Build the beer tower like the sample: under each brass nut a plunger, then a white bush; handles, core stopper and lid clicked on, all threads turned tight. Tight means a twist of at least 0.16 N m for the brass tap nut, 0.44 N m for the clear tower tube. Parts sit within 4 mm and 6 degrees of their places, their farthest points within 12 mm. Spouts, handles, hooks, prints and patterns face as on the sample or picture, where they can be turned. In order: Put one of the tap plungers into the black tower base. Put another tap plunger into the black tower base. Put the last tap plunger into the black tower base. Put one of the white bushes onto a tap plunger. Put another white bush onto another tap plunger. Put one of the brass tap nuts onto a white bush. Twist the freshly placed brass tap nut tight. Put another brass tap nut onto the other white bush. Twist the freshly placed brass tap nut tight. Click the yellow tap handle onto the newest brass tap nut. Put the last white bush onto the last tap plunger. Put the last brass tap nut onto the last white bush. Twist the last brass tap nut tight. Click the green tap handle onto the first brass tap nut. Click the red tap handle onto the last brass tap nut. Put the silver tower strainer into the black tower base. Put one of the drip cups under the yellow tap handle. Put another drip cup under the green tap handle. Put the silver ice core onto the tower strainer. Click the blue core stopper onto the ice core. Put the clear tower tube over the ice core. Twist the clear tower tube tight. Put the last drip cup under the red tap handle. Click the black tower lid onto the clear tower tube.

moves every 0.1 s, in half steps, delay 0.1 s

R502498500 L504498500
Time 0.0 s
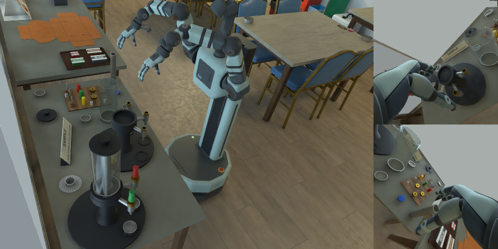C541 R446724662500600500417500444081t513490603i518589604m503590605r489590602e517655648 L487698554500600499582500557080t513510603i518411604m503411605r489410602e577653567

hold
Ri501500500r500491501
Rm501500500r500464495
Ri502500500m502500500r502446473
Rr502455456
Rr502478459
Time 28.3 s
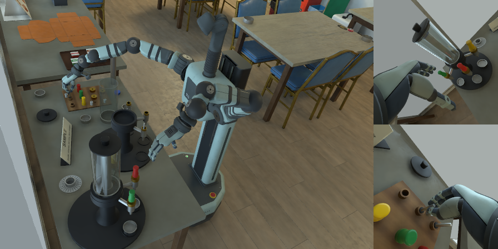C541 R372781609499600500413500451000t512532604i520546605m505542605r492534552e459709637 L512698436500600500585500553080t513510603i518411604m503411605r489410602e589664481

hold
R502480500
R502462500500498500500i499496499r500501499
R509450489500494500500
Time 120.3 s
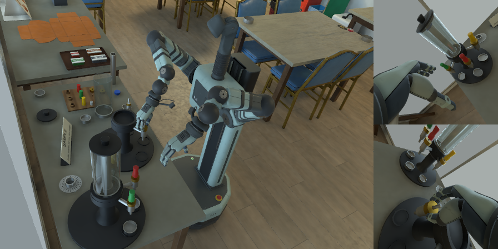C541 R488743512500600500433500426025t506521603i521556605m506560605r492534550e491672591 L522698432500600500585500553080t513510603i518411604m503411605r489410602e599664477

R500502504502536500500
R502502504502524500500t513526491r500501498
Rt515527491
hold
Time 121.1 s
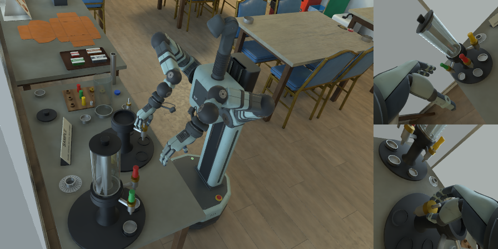C541 R487743512499600499419499441024t507521604i521557605m506559605r492536547e495671586 L522698432500600500585500553080t513510603i518411604m503411605r489410602e599664477

Rt499499500i500501500
Rm500501500
Rt501499500i500501500m500501500
R502502504t501497500i500502500m500503500
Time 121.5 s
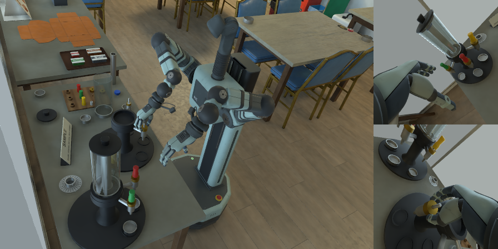C541 R487743512500600500419500442029t505519604i522560605m506561605r492535548e495671586 L522698432500600500585500553080t513510603i518411604m503411605r489410602e599664477

Rt503492500i499506500m500507500r500500502
Rt505492500i499509500m500508500r500499505
Rt505495500i498507500m500505500
Rt504499500i499502500m499501500r500499505
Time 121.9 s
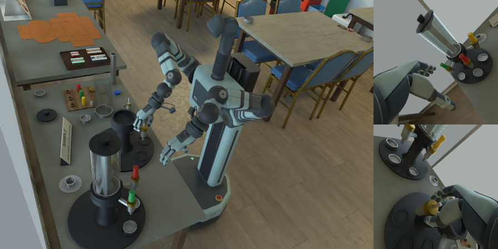C541 R488744512500600500419500442044t510511604i521567605m506568605r492534552e495671586 L522698432500600500585500553080t513510603i518411604m503411605r489410602e599664477

Rm499498500
Rr500500503
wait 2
Rt501500500
R500496502t501498500i500501500m500501500
R500478502
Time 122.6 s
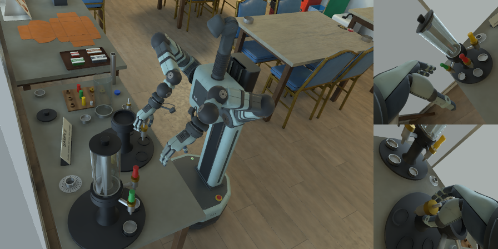C541 R488744512500600500419500442042t512512604i520567605m505567605r492534556e495671586 L522698432500600500585500553080t513510603i518411604m503411605r489410602e599664477

R498460506
R480450524500502500500
R460452545500504500500e502470552
R440458565500506500500e496470570
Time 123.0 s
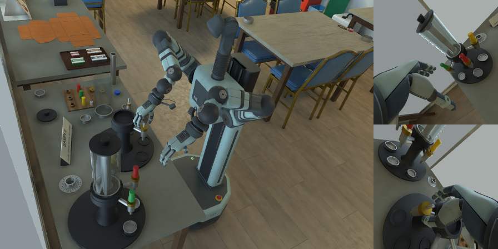C541 R485736515500600500418500442044t513510604i520568605m505568605r492534556e496666593 L522698431500600500585500553080t513510603i518411604m503411605r489410602e599664477

R427462576500508500500
R423470582500508500500
R423476584500506500500
R423478584500506500500
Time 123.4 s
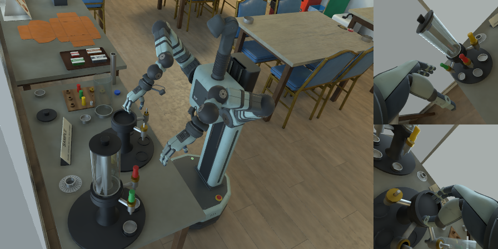C541 R470729530500600500415500447045t513510604i520568605m505568605r492534556e492664610 L522698432500600500585500553080t513510603i518411604m503411605r489410602e599664477

R423480586500506502500
R424484588500508502500
R424488588500508500500
R424490588500508500500e484526567
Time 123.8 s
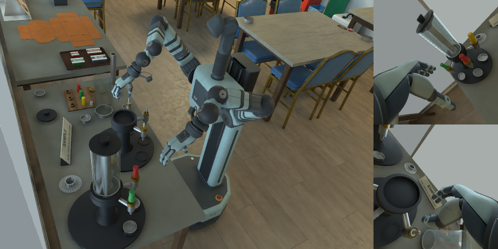C541 R454726548500600500413500451045t513510604i520568605m505568605r492534556e489666626 L522698432500600500585500553080t513510603i518411604m503411605r489410602e599664477

R424492588500506500500
R424496590500506500500
R428496588500508502500
R428500590500508502500
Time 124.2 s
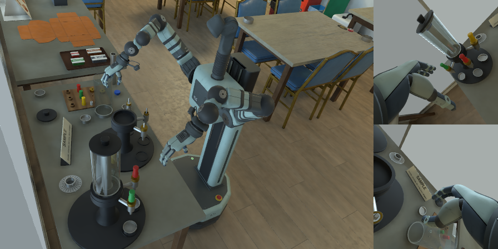C541 R438725566501600500411500455045t513510604i520568605m505568605r492534556e488672640 L521698432500600500585500553080t513510603i518411604m503411605r489410602e599664477

R428504590502508500500
R430508592502508500500
R432512591500508502500e493532536
R434516593500508502500e491534533
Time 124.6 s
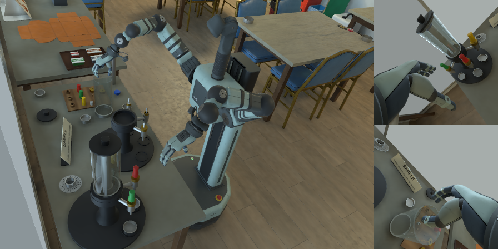C541 R424726585500600500408501460045t513510604i520568605m505568605r492534556e487678648 L522698432500600500585500553080t513510603i518411604m503411605r489410602e599664477

R436522593500510500500
R438528591500510500500
R442534590500510500500
R446542590500510502500
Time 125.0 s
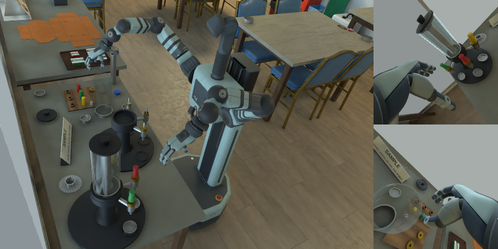C541 R410731605501600500406501466045t513510604i520568605m505568605r492534556e486684654 L521698432500600500585500553080t513510603i518411604m503411605r489410602e599664477

R452552588500510502500
R461564583500512500500
R467574578500512500500
R476586568500512502500
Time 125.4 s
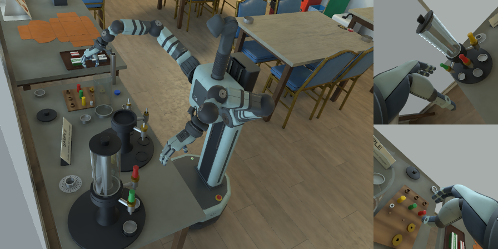C541 R400744623501600500404501474045t513510604i520568605m505568605r492534556e485691658 L521698432500600500585500553080t513510603i518411604m503411605r489410602e599664477

R485594557500510502500
R494602544500510500500
R501606532500510500500
R506610521500508500500e493552511
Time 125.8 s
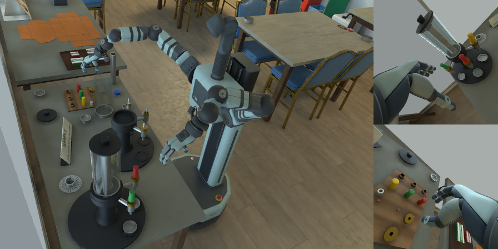C541 R397764634501600500402501481045t513510604i520568605m505568605r492534556e484701663 L521698432500600500585500553080t513510603i518411604m503411605r489410602e599664477

R507604513500506502500
R505586506
R504560502
R502530500
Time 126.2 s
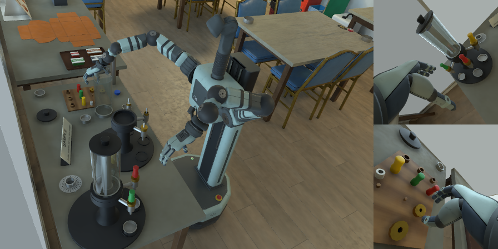C541 R398784636500600500401500484045t513510604i520568605m505568605r492534556e483709663 L521698432500600500585500553080t513510603i518411604m503411605r489410602e599664477

R502508498
hold
hold
hold
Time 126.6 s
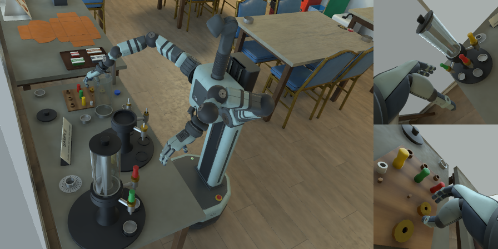C541 R398787636500600500401500484045t513510604i520568605m505568605r492534556e482709663 L521698432500600500585500553080t513510603i518411604m503411605r489410602e599664477

hold
hold
R504496498
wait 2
R502498500
hold
R500506498
R500518498
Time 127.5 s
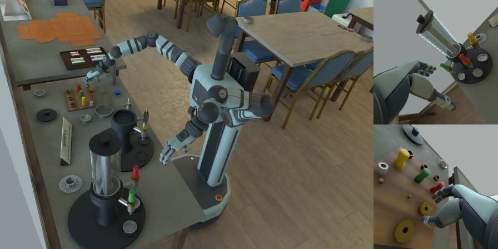C541 R398787636500600500401500484045t513510604i520568605m505568605r492534556e482709663 L521698432500600500585500553080t513510603i518411604m503411605r489410602e599664477

R500526498
R502528500
R502522500500500500500
R502510500
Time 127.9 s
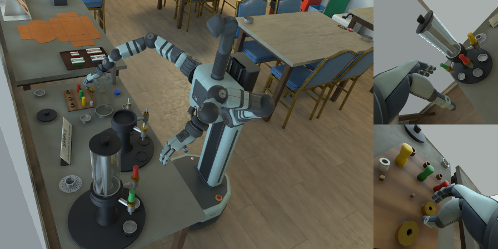C541 R398792636500600500401500484045t513510604i520568605m505568605r492534556e481711661 L521698432500600500585500553080t513510603i518411604m503411605r489410602e599664477

hold
hold
Rt500504500i500496500m500497500
R502500500t500508500i500493500m500494500
Rt500511500i500490500m500490500
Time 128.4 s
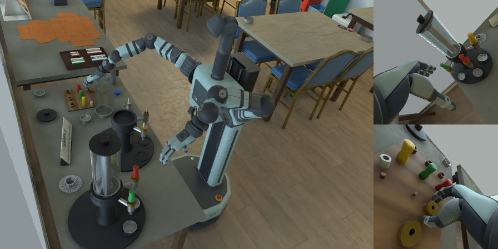C541 R398793636500600500401500484039t513513604i520565605m505565605r492534556e481711661 L521698432500600500585500553080t513510603i518411604m503411605r489410602e599664477

Rt500502500i500498500m500498500
Rt500503500i499500500r500500499
Rt501506499i499499499m500498499r500500497
Rt501508499
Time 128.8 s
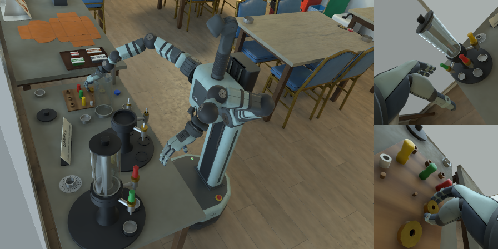C541 R398793636500600500401500484031t513518604i520561605m505563605r492534555e481711661 L521698432500600500585500553080t513510603i518411604m503411605r489410602e599664477

Rt501508499i500497500m500496499
Rt500509499i500494500m500494499r500500498
Rt500509498i500493499m500494499r500500498
Rt500507499r500500498
Rt500508498r500500498
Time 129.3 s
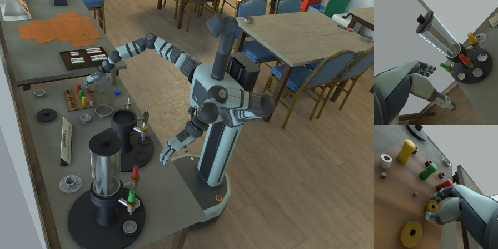C541 R398793636500600500401500484028t513520604i520560605m506561605r492534551e481711661 L521698432500600500585500553080t513510603i518411604m503411605r489410602e599664477

Ri499495499r500500498
R502488500r500500498
R502472500
R504446500
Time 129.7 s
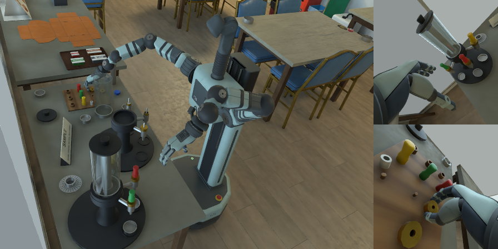C541 R398792636500600500401500484028t513519604i520559605m506560605r492534549e481710661 L521698432500600500585500553080t513510603i518411604m503411605r489410602e599664477

R506422501500498500500r500501499
R508404499500492500500t501510498
R514396495500486500500t501512498i499494499m500495499r500501499
R521390490500484500500t501513497m500494499r500501499
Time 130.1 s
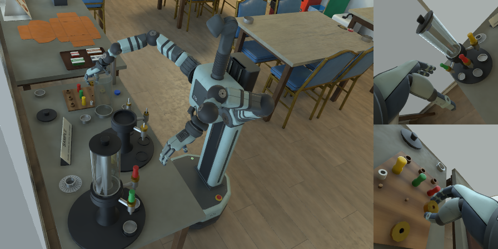C541 R399776636500600500402500481028t513520604i520559605m505560605r492535548e485704665 L521698432500600500585500553080t513510603i518411604m503411605r489410602e600664477

R529390484500480500500
R538396479502478500500t501514497i499492499m499492498r500501499e519476512
R545400472502476500500
R550406460500474500500
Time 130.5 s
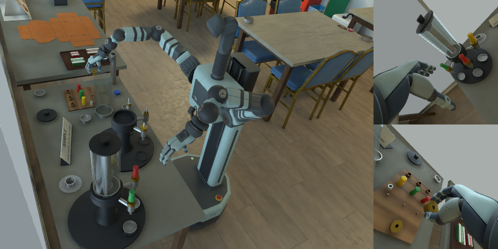C541 R405754632500600500406500466027t513520604i520559605m505560605r492536547e490699668 L521698432500600500585500553080t513510603i518411604m503411605r489410602e599664477

R554414452500474500500
R559424445500474500500
R563430437500472500500
R566440431500472498500
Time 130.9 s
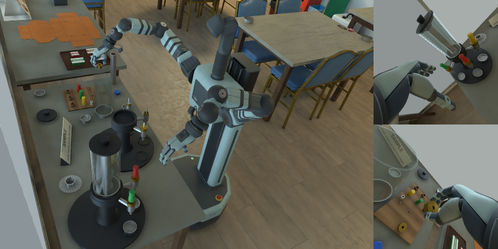C541 R416737621500600500414499449027t513520604i519558606m505560605r492536547e493693669 L521698432500600500585500553080t513510603i518411604m503411605r489410602e599664477

R566446425500474498500
R567454421500474500500
R567462421500474500500
R567468419500476500500
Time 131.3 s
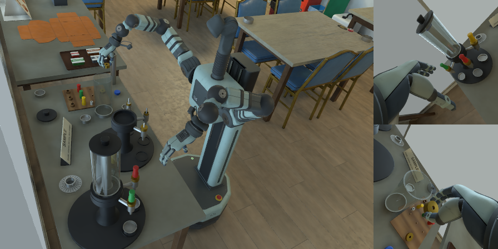C541 R429727605500600500425500434027t513520604i519558606m505560605r492536547e494687666 L521698432500600500585500553080t513510603i518411604m503411605r489410602e599664477

R567472415500476500500e492474475
R565478413500476498500
R566484411500476498500
R566490409498476500500
